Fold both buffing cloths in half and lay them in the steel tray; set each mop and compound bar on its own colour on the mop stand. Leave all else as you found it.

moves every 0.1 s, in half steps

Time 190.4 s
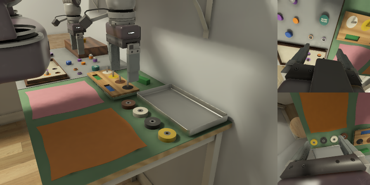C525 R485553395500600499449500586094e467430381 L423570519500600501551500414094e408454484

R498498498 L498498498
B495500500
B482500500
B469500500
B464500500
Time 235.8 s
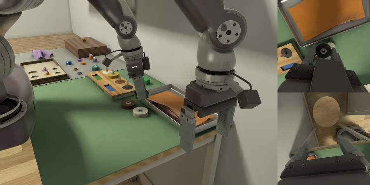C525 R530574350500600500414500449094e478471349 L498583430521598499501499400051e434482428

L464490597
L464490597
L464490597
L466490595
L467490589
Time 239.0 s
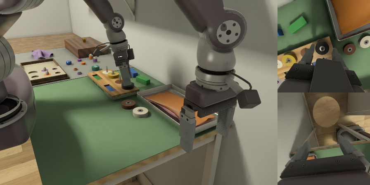C525 R530574350500600500414500449094e478471349 L485584462522598499499499400061e426479447

L504464423500516490500
L506490405498520487505
L504514403497522485500
L504530413497522485500
L501536439498518487500
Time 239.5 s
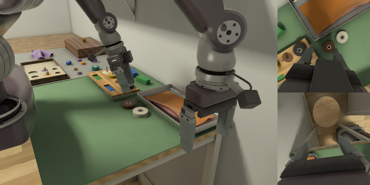C525 R530574350500600500414500449094e478471349 L487583439533594494481500402066e424476436

L501532464498512491500
L499518484497506495500
L497504495498502498500
L498498500
hold
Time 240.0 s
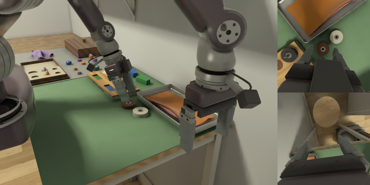C525 R530574350500600500414500449094e478471349 L488588434536593491475500403066e424480435

hold
hold
L498516500
L498532500500502500500
L498538500
L496532499
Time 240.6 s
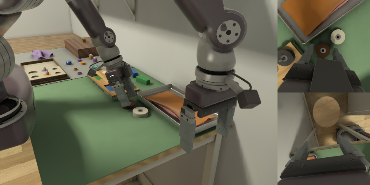C525 R530574350500600500414500449094e478471349 L488593434536593491475500403066e426484435

L496518499
hold
hold
L498498502500500498460
L498500502500500498460
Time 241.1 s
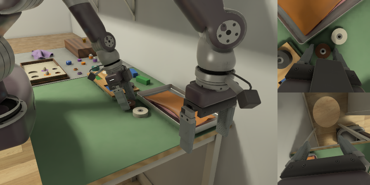C525 R530574350500600500414500449094e478471349 L488596434536593491475500403054e426487435

L498500502500500500460
L498498502500500500490
L498484502500500500490
L498464502500500500490
L497438506
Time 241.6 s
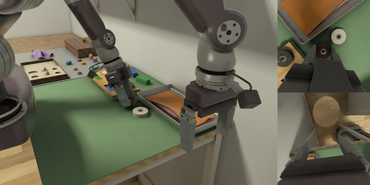C525 R530574350500600500414500449094e478471349 L488592434536593491475500403049e425484435

L493424515
L488438544500506500500
L482464574500514500500
L477486589498516500500
L476494593500516500500
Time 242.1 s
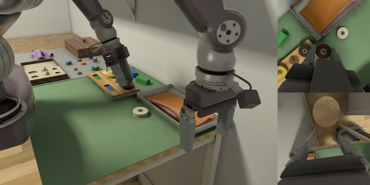C525 R530574350500600500414500449094e478471349 L484580448536593487467500406049e417476442

L476496593502514500500
L476498593502514500500
L477498591500514500500
L478498587500514500500
L483498568502510500500
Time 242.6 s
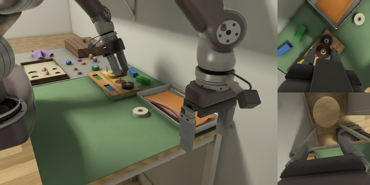C525 R530574350500600500414500449094e478471349 L478579473533593482454499411049e415480455

L487500546502508500500
L492500523
L497498507
hold
hold
hold
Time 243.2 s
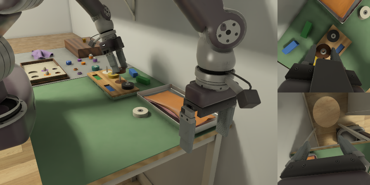C525 R530574350500600500414500449094e478471349 L477579479532593482451500413049e415481459

hold
L498510498
L496520497
L496520499
L498518502
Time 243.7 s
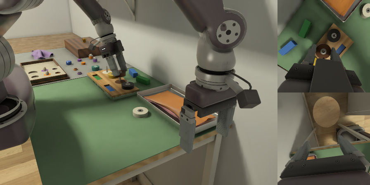C525 R530574350500600500414500449094e478471349 L477583479532593482451500413049e416483459

L500522500
L498526500
L498528498
L498526500
L498516500
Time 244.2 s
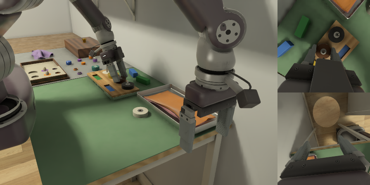C525 R530574350500600500414500449094e478471349 L477590479532593482451500413049e418487461

hold
hold
hold
L498498498498500500511
hold
hold
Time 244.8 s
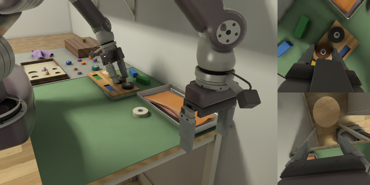C525 R530574350500600500414500449094e478471349 L477590479532593481451500413060e418488461

L498494500
L498478502
L498460498500498500500
L506448479502492502500
L514448456501484504500
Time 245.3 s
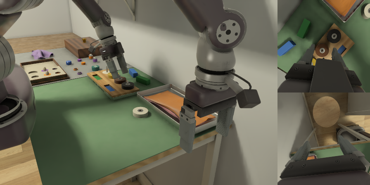C525 R530574350500600500414500449094e478471349 L477583477532593483453500412060e417483458

L523466431501476506500
L531488412501470506506
L532500404501466506500
L532500404500466508500
L532498404500466508500
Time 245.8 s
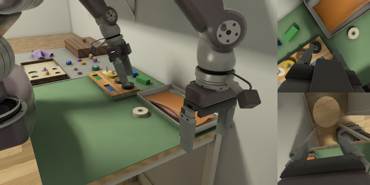C525 R530574350500600500414500449094e478471349 L486579454530595493480499402066e421477443

L532498404500464508500
L530500404499464506500
L530504406499464506500
L528516414500466508500
L524532425501468506500
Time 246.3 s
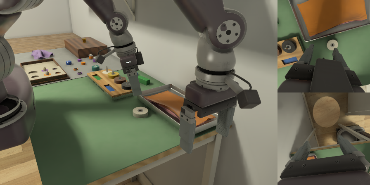C525 R530574350500600500414500449094e478471349 L495581428523597503512500401066e429479428

L516538446499472504500
L508534469499480504500
L500518488
L499504496
L498500500498500498500
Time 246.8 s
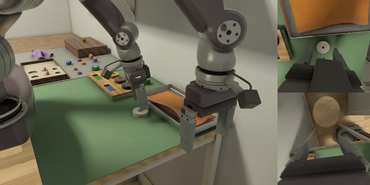C525 R530574350500600500414500449094e478471349 L498588420520598506527501404066e434486422

hold
L498498502
L496500501
L496516501
L498532502500500502500
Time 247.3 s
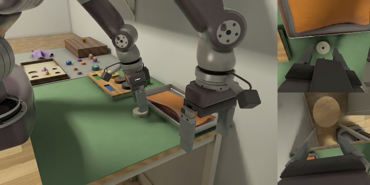C525 R530574350500600500414500449094e478471349 L498591420520598506527500404066e435487422

L498536502
L498530502
L498518500
hold
hold
hold
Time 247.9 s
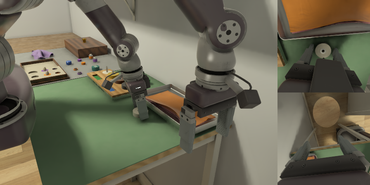C525 R530574350500600500414500449094e478471349 L498596420519598506527500404066e438491422

L498498502500500500460
L498500502500500500460
L498500502500500498460
L498496502500500498490
L498482502500500500490
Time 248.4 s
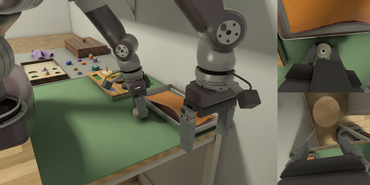C525 R530574350500600500414500449094e478471349 L498596420520598506527500404050e437491422

L498460502500500500490
L494434509
L488420522500496500500
L476442550500484502500
L465470579500472502500
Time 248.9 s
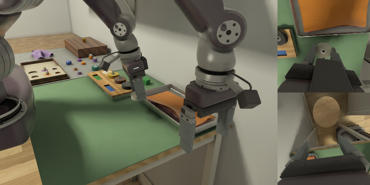C525 R530574350500600500414500449094e478471349 L495581426520598506532500405050e431481425

L458488594500466500500
L455494597502466500500
L455498597502466500500
L455498597502466500500
L455498599502468500500
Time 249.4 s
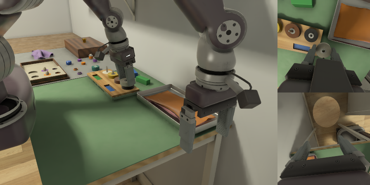C525 R530574350500600500414500449094e478471349 L484580451517598512559500419050e425476437

L455498599502468502500
L455498601502466500500
L455498599502466500500
L453498599500466500500
L453498599500466500500
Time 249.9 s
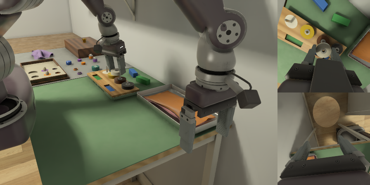C525 R530574350500600500414500449094e478471349 L472580478512598516581499441050e420475449

L455500599502468500500
L455500597502468500500
L455498597502466500500
L456498592502468502500
L466498573502476502500
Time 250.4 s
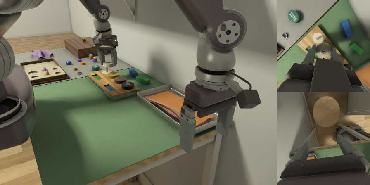C525 R530574350500600500414500449094e478471349 L461580504507598519595500468050e416477461

L476498550502484500500
L487498526
L493500507502496500500
hold
hold
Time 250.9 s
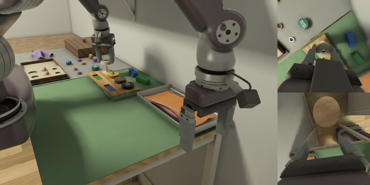C525 R530574350500600500414500449094e478471349 L457580510505598520597501476050e415478464

L500508500
L502518500
L500520500
L498518500
L498522500
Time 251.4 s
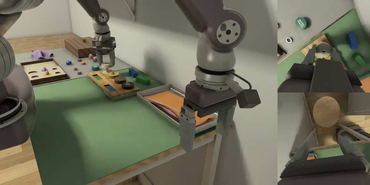C525 R530574350500600500414500449094e478471349 L458584510504598520597501476050e417481465

L498526500
L498528500
L498526500
L500514500
L498502500
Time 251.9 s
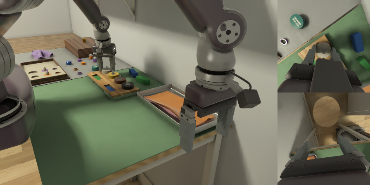C525 R530574350500600500414500449094e478471349 L458591511504598520597501476050e419485467

hold
hold
L498498500500500500510
hold
L498496500
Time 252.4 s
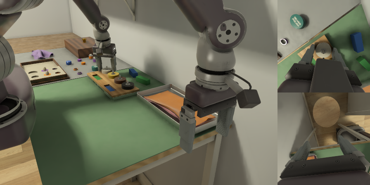C525 R530574350500600500414500449094e478471349 L458591510505598520597501476060e419485467

L498494500
L498482500
L500466498500502500500
L514450492500506498500
L529444485502510498500
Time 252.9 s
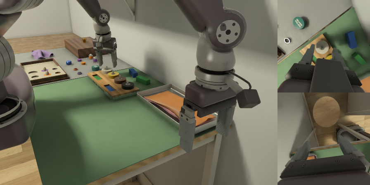C525 R530574350500600500414500449094e478471349 L460582509506598521596500473060e417481465

L556462474505520497500
L578486464507528495525
L587498459507530495500
L587498457507532493500
L587498457510532492500
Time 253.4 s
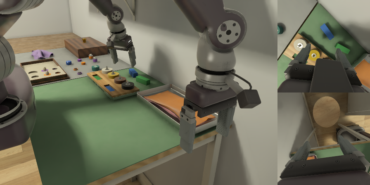C525 R530574350500600500414500449094e478471349 L482579499516596525586499448085e424482458

L587500457509532494500
L583506459507532493500
L574514465505530493500
L551522475505522495500
L529526485505516495500
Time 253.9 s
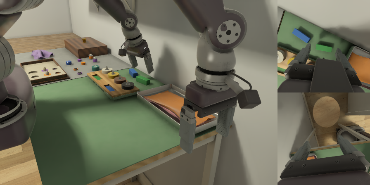C525 R530574350500600500414500449094e478471349 L501583490526593526570500429085e433489454

L511516494
L502504498
hold
hold
L496510499
L494522499
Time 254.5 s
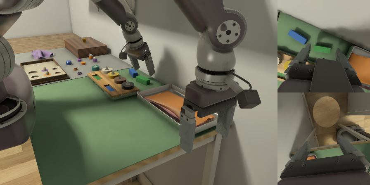C525 R530574350500600500414500449094e478471349 L502585490527593526569500427085e434491454

L494530499500498500500
L496532501
L496528499
L498520500
L498512500
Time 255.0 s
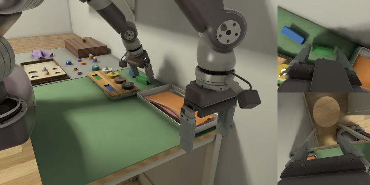C525 R530574350500600500414500449094e478471349 L502593490527593526569500428085e436496454

hold
hold
hold
L498498502500500500460
L498500502500500500460
L498500500500500500460
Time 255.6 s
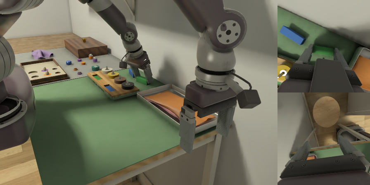C525 R530574350500600500414500449094e478471349 L502594490527593526569500428069e436496454

L498496500500500500490
L498478500498500500490
L496454499498500500490
L487428502
L471414503500502500500
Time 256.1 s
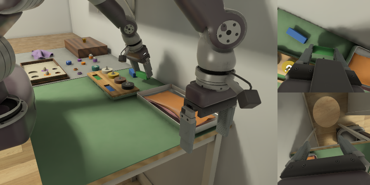C525 R530574350500600500414500449094e478471349 L501585490527593526569500428069e434490454

L438436507500508500500
L406470511500512500500
L392490512500512502500
L386496511500512502500
L388498512500512502500
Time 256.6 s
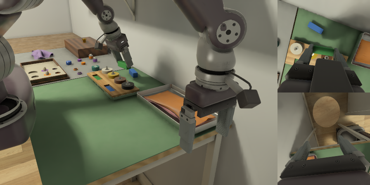C525 R530574350500600500414500449094e478471349 L478576492530593523561500421069e417475454

L388502510500512502500
L390512510498514502500
L400520510500514500500
L425530508500510500500
L453534503500506502500
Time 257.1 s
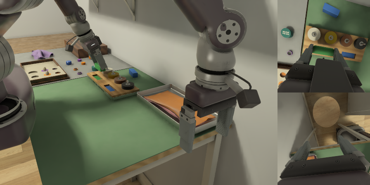C525 R530574350500600500414500449094e478471349 L452580494533593519552500414069e402472454

L475522501
L490508500
hold
L498498500
L498500500
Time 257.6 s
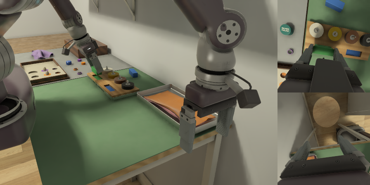C525 R530574350500600500414500449094e478471349 L449583495532593519551500414069e401474455

L498512500
L498524502
L498524502
L498518500500502498500
L498514498
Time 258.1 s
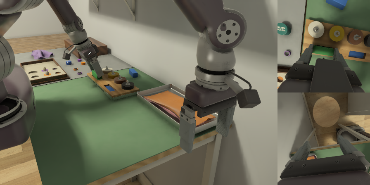C525 R530574350500600500414500449094e478471349 L449589495532593519550500414069e401479456

L498512500
L496506499
hold
hold
hold
L498500500500500500511
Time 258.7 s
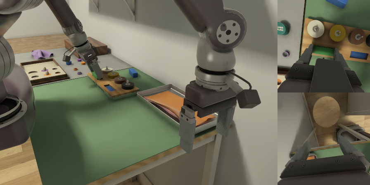C525 R530574350500600500414500449094e478471349 L449590495533593519550500414069e401481455

L498498500
hold
L498494500
L498480500
L502462500
